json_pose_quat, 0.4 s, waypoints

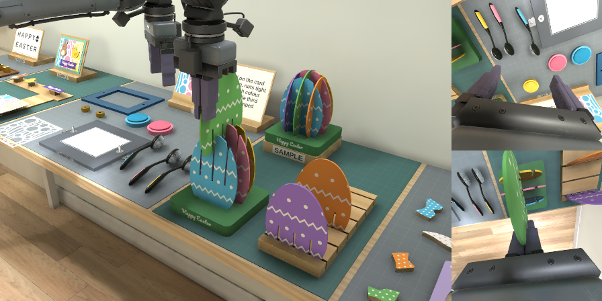R 249 7 220, 0 0 -100, 50 -87 0, 6. L 254 299 203, 0 0 -100, 0 100 0, 94. Base. Camera 14 -620 491, 36 81 -46, 92 -39 1
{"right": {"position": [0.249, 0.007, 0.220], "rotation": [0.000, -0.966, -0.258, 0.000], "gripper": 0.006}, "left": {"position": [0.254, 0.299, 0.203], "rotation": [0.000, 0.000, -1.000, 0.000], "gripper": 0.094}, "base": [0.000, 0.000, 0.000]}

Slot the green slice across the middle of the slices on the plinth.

{"right": {"position": [0.250, 0.009, 0.172], "rotation": [-0.001, -0.968, -0.252, 0.000], "gripper": 0.000}, "left": {"position": [0.254, 0.299, 0.204]}}
